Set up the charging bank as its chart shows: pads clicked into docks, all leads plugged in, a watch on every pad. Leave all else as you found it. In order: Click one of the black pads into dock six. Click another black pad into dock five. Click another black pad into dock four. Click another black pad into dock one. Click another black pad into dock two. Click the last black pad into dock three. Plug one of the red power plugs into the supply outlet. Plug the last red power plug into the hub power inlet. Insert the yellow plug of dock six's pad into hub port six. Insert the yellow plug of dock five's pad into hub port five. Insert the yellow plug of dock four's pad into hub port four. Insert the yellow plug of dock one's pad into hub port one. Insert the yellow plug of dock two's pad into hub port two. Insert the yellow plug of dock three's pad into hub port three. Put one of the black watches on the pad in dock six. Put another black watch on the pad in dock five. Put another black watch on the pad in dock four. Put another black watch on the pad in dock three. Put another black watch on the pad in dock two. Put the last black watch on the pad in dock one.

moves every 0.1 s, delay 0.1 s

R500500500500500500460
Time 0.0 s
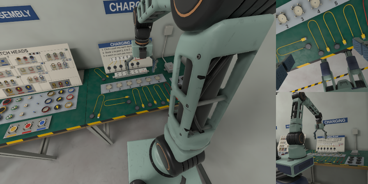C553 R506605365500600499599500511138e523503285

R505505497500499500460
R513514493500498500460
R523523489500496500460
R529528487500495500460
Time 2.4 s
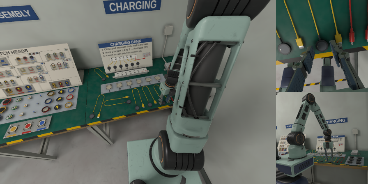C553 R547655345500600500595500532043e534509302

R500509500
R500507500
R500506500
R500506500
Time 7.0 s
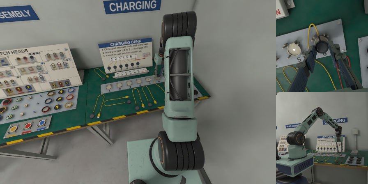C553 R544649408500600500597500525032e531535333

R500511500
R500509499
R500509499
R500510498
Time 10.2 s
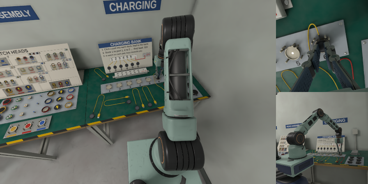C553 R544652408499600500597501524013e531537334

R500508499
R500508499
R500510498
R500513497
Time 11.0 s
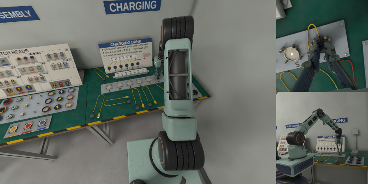C553 R544654408499600501597500524013e531538335

R500480498
R498467494501500499532
R493473478
R489483462500499500500
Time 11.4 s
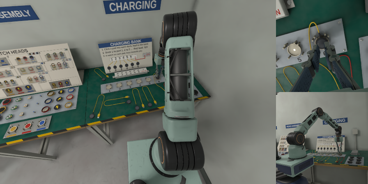C553 R544646407500600501597500524017e530533331

R487491453499498500500
R486496452499498500500
R485500451499498500500
R486502452
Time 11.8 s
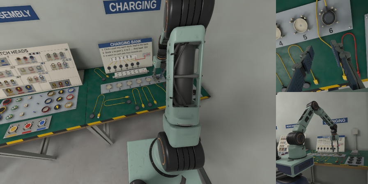C553 R538642388500600501597500526045e528520317

R486504452499499500500
R486505452499498500500
R486507451
R486508452499498501500
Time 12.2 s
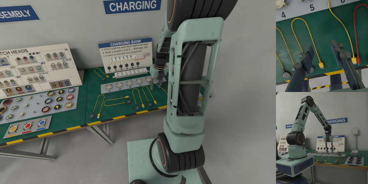C553 R532643367500600501596499528046e526511304

R486509454
R487509458499499500500
R490508466499499500500
R493505477499499500500
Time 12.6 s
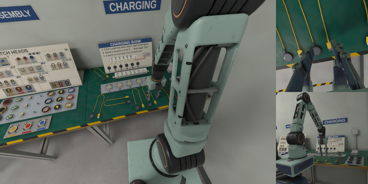C553 R526647346500600501595500530045e525506294

R496503488
hold
hold
R501500500
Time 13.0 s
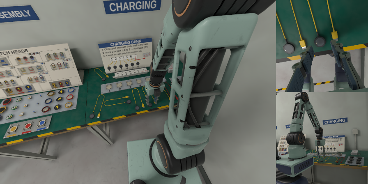C553 R524648340500600501595500531046e525505292

R500501500499500500497
R497509501500501500500
R495516502
R497516502500501500500
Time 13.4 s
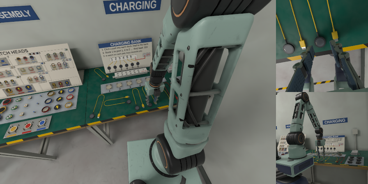C553 R524650340500600500595500531042e524506294

R499512501
R499510500
R499509500
R500506500
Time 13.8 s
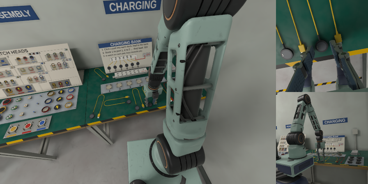C553 R523656341500600500595500530043e523509299

hold
hold
R500499500500500500485
hold
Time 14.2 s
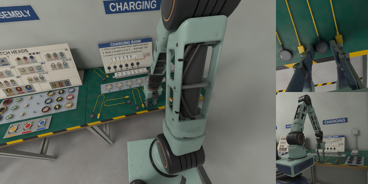C553 R523657341500600500595500530043e523509301

R500500500
hold
hold
R500500500500500500494
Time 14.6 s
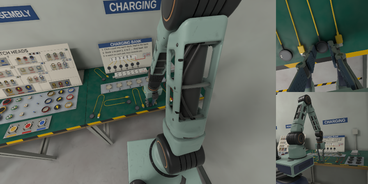C553 R523657341500600500595500530032e523509301

hold
hold
R500486501
R501474506
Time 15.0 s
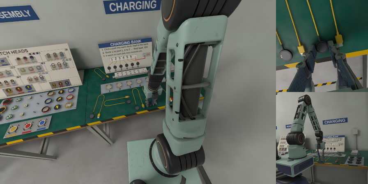C553 R523657341500600500595500530032e523509301

R503475521500501500500
R505483538
R506493549499501500500
R506499553500501500500
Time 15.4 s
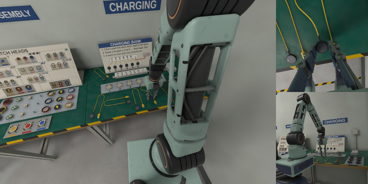C553 R524647352500600500596500529032e524507297

R505502554501501500500e495519532
R503501553501502500500
R500501553
R499501553501501500500
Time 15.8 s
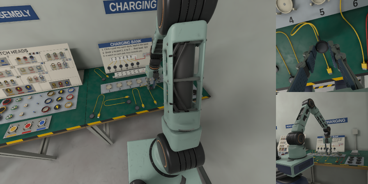C553 R526647376500600499596500526032e523516311

R496501553501501500500
R495501548
R495500538502501500500
R496500528
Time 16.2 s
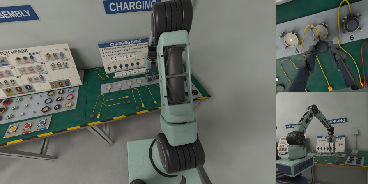C553 R525648397500600499597500525032e522527325

R497500515
hold
hold
hold
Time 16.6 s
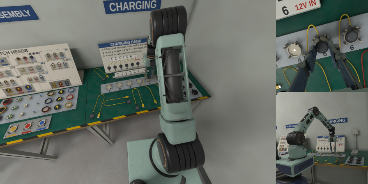C553 R524648403500600500597500525032e521531328

hold
hold
hold
hold
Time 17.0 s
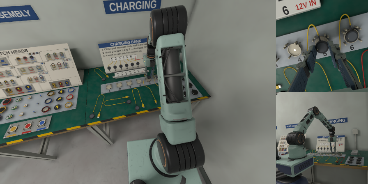C553 R524648403500600500597500525032e521531328

hold
hold
hold
R500506500500501500500
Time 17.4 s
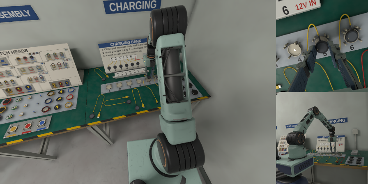C553 R524648403500600500597500525032e521531328

R500513500500502500500
R500514500500502500500
R500511500
R500509499
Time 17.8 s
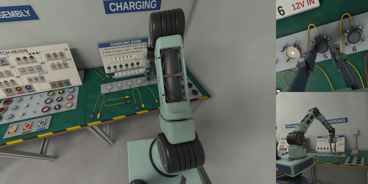C553 R524652403500600500597500523032e521533330

R500510498
R500509498
R500512498
R500513498
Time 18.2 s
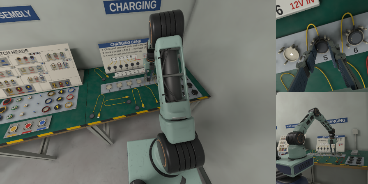C553 R524654403500600501597500523032e521534331

hold
hold
R500507499
R500503500499500500510
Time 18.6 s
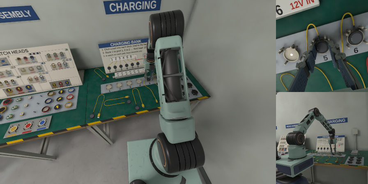C553 R524654403500600501597500523032e521534331

R500502500
hold
hold
hold
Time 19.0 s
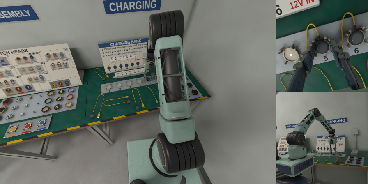C553 R524655402500600500597500523042e521534331

hold
R500485499
R499472496500500500504
R494470482
R489479467
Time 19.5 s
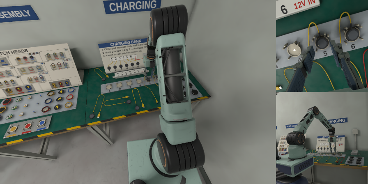C553 R523647401500600501597500523044e521531328

R485486456
R484492452499499500500
R483497450
R483501450
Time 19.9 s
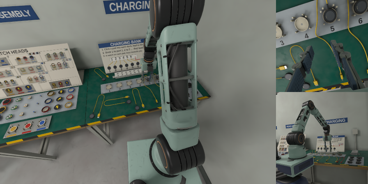C553 R517642382500600501597500524046e519518314

R482503448
R483505449
R484506450
R483507451
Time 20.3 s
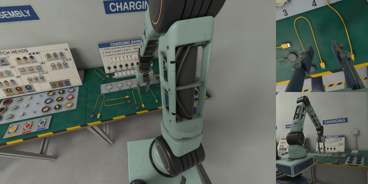C553 R509643359500600501597500523046e518510301

R483509452499499500500
R485510454
R489507465
R492505475
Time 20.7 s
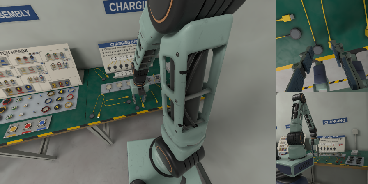C553 R503647338500600501597500524046e517506291

R495503487
hold
hold
hold
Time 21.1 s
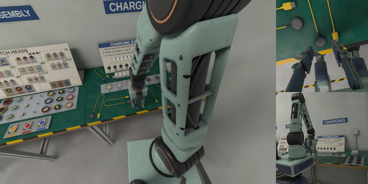C553 R501648334500600500597500524046e516505288

R498509500500500500497
R497517501
R498517501500501500500
R499512500
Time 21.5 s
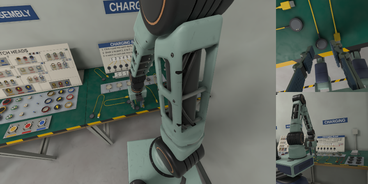C553 R500653334500600500597500524043e515506291

R499510500
R500509500
R500505500
hold
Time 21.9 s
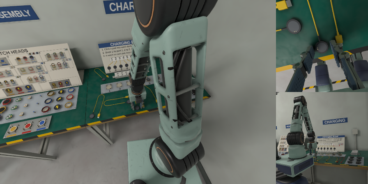C553 R500657334500600500597500523043e512509296

hold
R500500500500500500485
hold
hold
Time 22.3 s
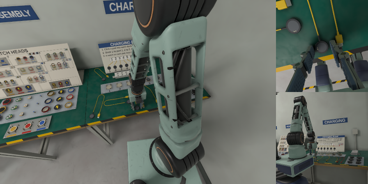C553 R500657334500600500597500523038e512509296

hold
hold
R500500500500500500494
hold
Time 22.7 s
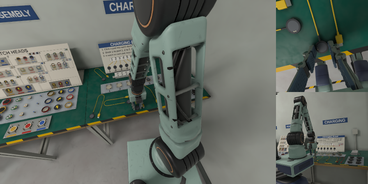C553 R500657334500600500597500523032e512509296

hold
R500486502
R501473507
R504473522
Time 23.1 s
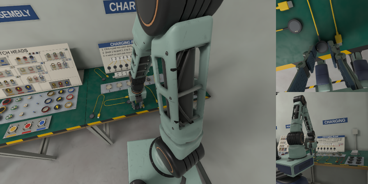C553 R500653335500600500597500524027e513508294

R507484538
R506494531e497505512
R502499512
hold
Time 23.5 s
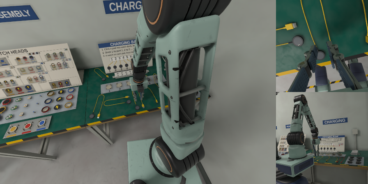C553 R502647346500600500597500523027e515507294

hold
R500500498500499500519
R499501487500494500500
R497503476500489500500
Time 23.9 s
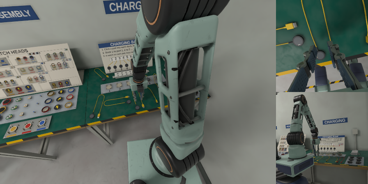C553 R502647345500600500597500525034e515507294

R497503474500488500500
R498503478500490500500
R499502486500494500500
hold
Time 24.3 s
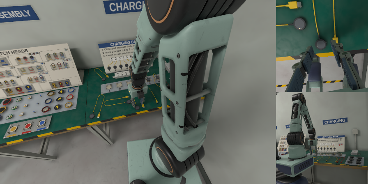C553 R501648335500600500592500540046e516505290

hold
hold
R499507500500503500497
R498515500500506500500
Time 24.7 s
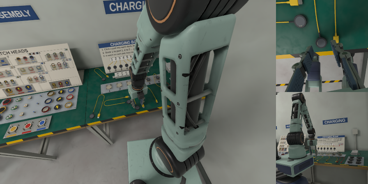C553 R501649335500600500592500540046e516505289

R499517500499506500500
R500515500500504500500
R500511500500502500500
R499509499
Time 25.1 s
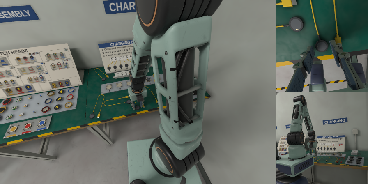C553 R500656335500600500594500533043e513508295

hold
R500501500
hold
R500500500500500500485
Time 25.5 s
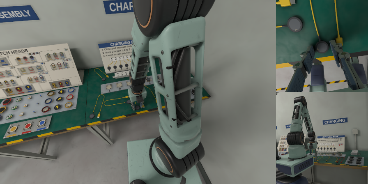C553 R500657335500600500594500533043e512509297

hold
hold
hold
hold
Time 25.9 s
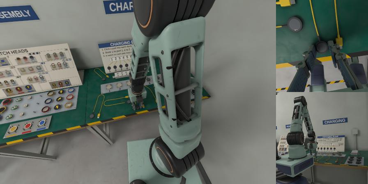C553 R500657335500600500594500533033e512509297

hold
R500500500500500500494
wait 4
R500486502
R501473506
R504474522500501500500
R507484539500502500500
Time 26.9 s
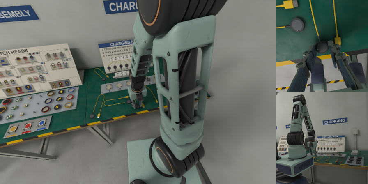C553 R500651336500600500594500533032e514507292

R508494550500502500500
R509499553500502500500
R508501553501502500500
R506502554501502500500
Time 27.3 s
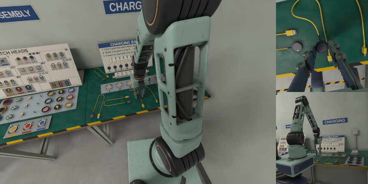C553 R503647355500600499595501530032e515510301

R503501554501503500500
R500501554
R497501552501502500500
R495501548501502500500
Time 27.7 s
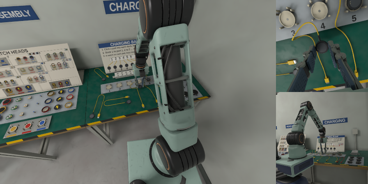C553 R505648379500600499596501527032e514520315

R495500539501502500500
R496500527
R498500514
hold
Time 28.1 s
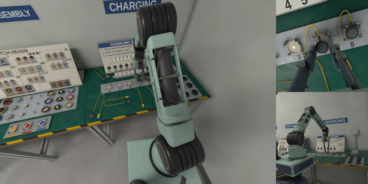C553 R503648396500600499597500525032e512529325

hold
R500499500501500500500
R500500500
hold
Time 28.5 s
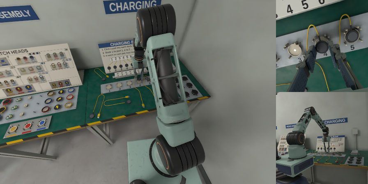C553 R503648398500600500597500525032e512530325

hold
hold
hold
hold
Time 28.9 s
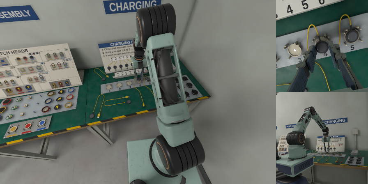C553 R503648397500600500597500525032e512529325

hold
hold
R500507500500501500500
R501513500500502500500
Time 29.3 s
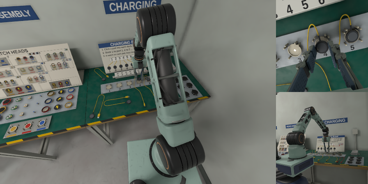C553 R503648397500600500597500525032e512529325

R501513499
R500510499
R500509499
R500510499
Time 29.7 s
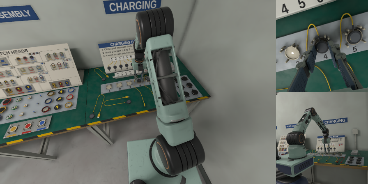C553 R503653397500600500597500523032e512532327

R500509499
R500512498
R500513498
hold
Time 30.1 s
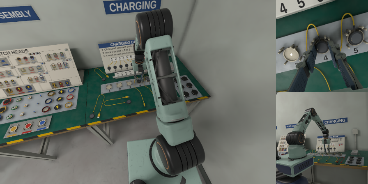C553 R503655398500600501597500523032e512532328

hold
R500507499
R500503500499500500510
R500502500
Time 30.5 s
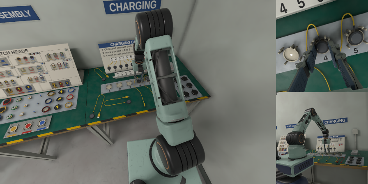C553 R503654397500600501597500523032e511532327

hold
hold
hold
hold
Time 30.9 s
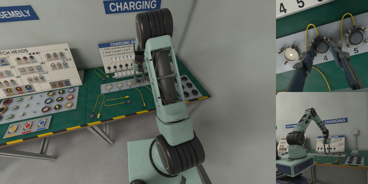C553 R503655397500600500597500523042e512532327

R499488500
R497476500500500500503
R486470500500498500500
R473474499499495500500
